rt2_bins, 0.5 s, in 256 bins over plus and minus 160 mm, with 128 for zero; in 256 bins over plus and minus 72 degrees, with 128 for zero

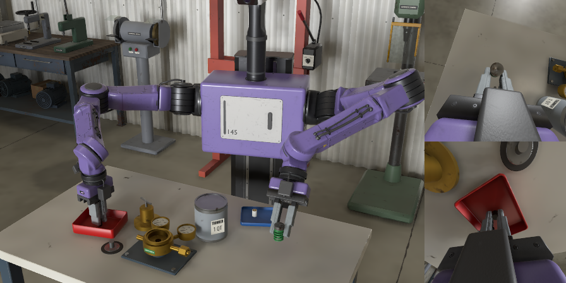R 492 -371 837, 0 0 -100, 94 -34 0, 13. L 566 157 924, 64 -11 -76, -16 -99 0, 23. Base. Camera 1606 274 1607, -89 -24 -39, -26 97 -2

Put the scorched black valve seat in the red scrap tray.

0 128 128 127 128 129 128 179 128 128 128 128 128 128 255 128 128 128
